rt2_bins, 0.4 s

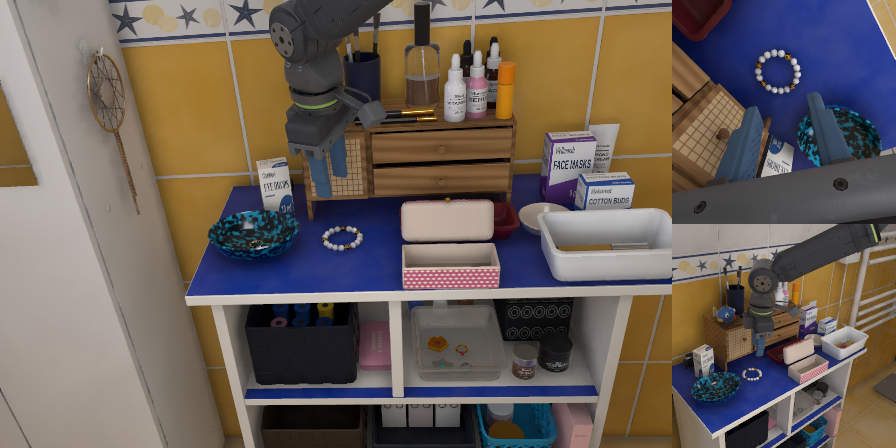R 683 -83 126, 8 -14 -99, -36 92 -16, 41. Camera 85 395 518, 67 -53 -52, -66 -75 -8

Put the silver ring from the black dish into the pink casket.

0 188 171 105 148 138 87 161
